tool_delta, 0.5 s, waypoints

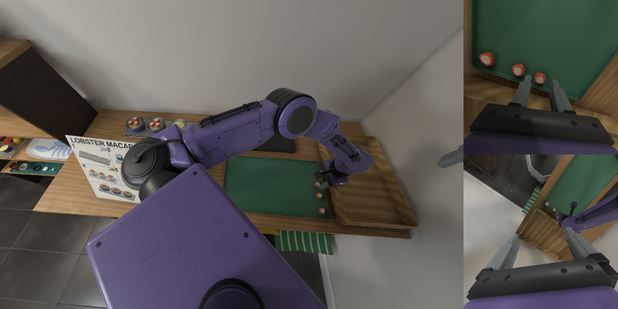R 419 240 89, 0 100 0, -66 0 75, 94. L 392 647 235, 0 100 0, -10 0 100, 38. Base. Head 49 60. Camera 1518, 0 87 50, 100 0 0

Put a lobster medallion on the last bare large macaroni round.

R500500500 L498498530 B500500500 E499500
